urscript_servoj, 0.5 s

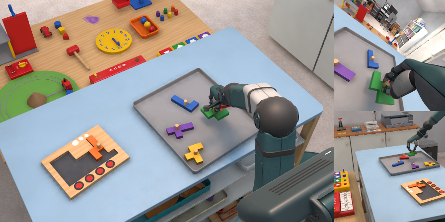R joints 37 15 121 6 0, 481 -276 90, 2 -4 -100, 80 -60 4, 6, tips 15 35 124, 24 57 126, 6 55 124. Torso joints 490. Base. Camera -84 586 1277, 44 -47 -77, -73 -69 0
servoj([0.6444, 0.2536, 2.1144, 0.1008, 0.0003])
rq_move(239)
set_thumb([0.015, 0.035, 0.124])
set_index([0.024, 0.057, 0.126])
set_middle([0.006, 0.055, 0.124])
set_torso([0.490])
set_base([0.000, 0.000, 0.0000])

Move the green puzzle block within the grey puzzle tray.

servoj([0.6521, 0.2462, 2.2924, -0.0597, -0.0036])
rq_move(255)
set_thumb([0.016, 0.042, 0.122])
set_index([0.023, 0.051, 0.124])
set_middle([0.006, 0.054, 0.124])
set_base([0.000, 0.000, -0.0001])
